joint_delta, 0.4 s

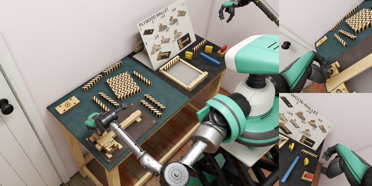R joints 94 73 -47 103 -102 92 -154, 521 -366 257, 0 0 -100, 100 -1 0, 25, tips 15 27 124, 23 67 125, 7 67 126, -10 40 66, -22 40 59. L joints 118 109 -97 103 86 -63 1, 428 567 89, -1 0 -100, -99 -12 1, 12, tips 14 -31 125, 24 -54 125, 6 -60 125, -10 -43 56, -22 -42 51. Torso joints 184. Base. Camera -228 837 1116, 52 -40 -75, -61 -79 0

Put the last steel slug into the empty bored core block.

R500500500500500500500499t500500500i500500500m500500500r500500500l500500500 L493502493509495509502488t499493498i500502500m500506497r500500500l501500500 B500500500
